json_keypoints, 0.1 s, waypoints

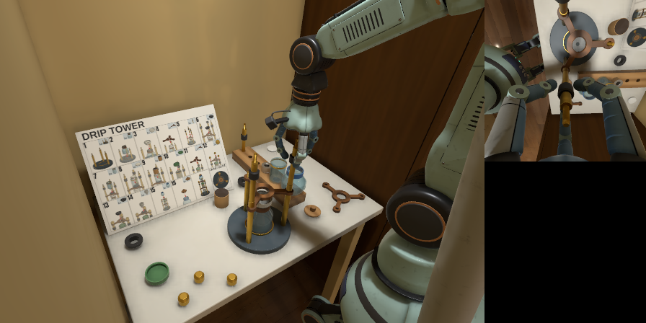R 263 -36 262, 1 1 -100, 61 -79 0, 31, tips 0 -23 147, 20 12 146, -21 12 146. Base. Camera 15 539 659, 48 -67 -56, -80 -60 4
{"arm": {"points": [262.0, -37.3, 382.3, 247.0, -16.3, 262.3, 278.4, -56.5, 262.2], "thumb": [0.0, -23.5, 146.7], "index": [20.2, 11.9, 146.2], "middle": [-20.6, 11.7, 146.2]}, "base": [0.0, 0.0, 0.000]}

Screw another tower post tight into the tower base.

{"arm": {"points": [263.0, -37.6, 381.7, 238.1, -37.6, 261.7, 288.0, -35.7, 261.7], "thumb": [0.0, -23.6, 146.7], "index": [20.3, 10.6, 146.0], "middle": [-20.8, 11.9, 146.2]}, "base": [0.1, 0.2, 0.000]}
